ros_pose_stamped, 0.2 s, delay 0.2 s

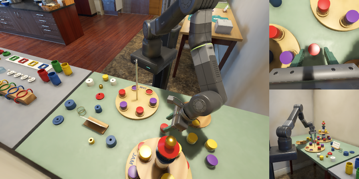R 477 405 75, 14 -40 -90, -94 -34 1, 56. Base. Camera 799 498 626, -51 -48 -72, -66 75 -3
pose: {position: {x: 0.4765, y: 0.4051, z: 0.0751}, orientation: {x: 0.801, y: -0.558, z: 0.177, w: 0.127}}
gripper: {position: 0.0564}
base: {forward: 0.0000, left: 0.0000, turn_left: 0.000}

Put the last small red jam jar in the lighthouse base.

pose: {position: {x: 0.4774, y: 0.4036, z: 0.0650}, orientation: {x: 0.801, y: -0.558, z: 0.177, w: 0.125}}
